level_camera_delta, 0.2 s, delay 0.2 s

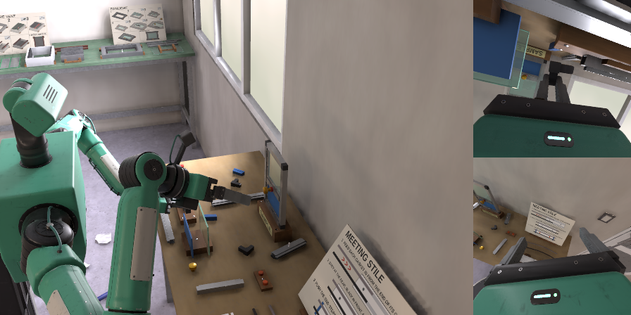R -26 618 906, 75 54 38, 61 -36 -70, 110. L -208 1162 1659, 92 30 26, -30 10 95, 14. Base. Camera 1253, 0 50 87, 100 1 0

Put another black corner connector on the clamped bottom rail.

R500500500500500500500 L496521500513504499486 B500500500
